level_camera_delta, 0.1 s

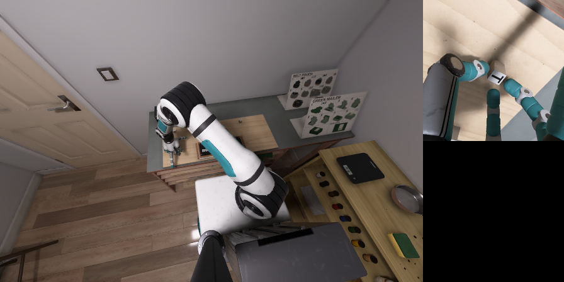R -251 877 427, 0 100 0, -96 0 28, 28, tips 0 -22 146, 113 -36 129, 13 18 147, -13 18 146, -113 -36 129. Base. Head -10 60. Camera 1747, 0 87 50, 100 0 0

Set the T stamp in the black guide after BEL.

R500509500500500500497t500501500i500499500m499499500r500500501l499500500 E499500
